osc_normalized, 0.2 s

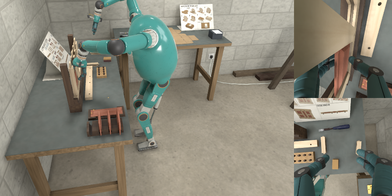R 404 -406 1023, 30 0 -95, -3 -100 -1, 68, tips 0 -43 145, 12 42 146, -12 42 146. L 544 243 930, 37 0 -93, -93 0 -37, 28, tips 0 23 146, 12 -22 147, -12 -22 147. Base. Camera 352 1660 1703, -17 -80 -57, -98 20 1

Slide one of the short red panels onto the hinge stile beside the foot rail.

[0.000, 0.000, 0.000, 0.000, 0.000, 0.000, -0.08, 0.000, 0.000, 0.000, 0.000, 0.000, 0.000, 0.000, 0.000, 0.000, 0.000, 0.000, 0.062, 0.000, 0.000, 0.000, 0.56, 0.000, 0.000, 0.000, 0.000, 0.000, 0.000, 0.000, 0.000, 0.000, 0.000, 0.000, 0.000]
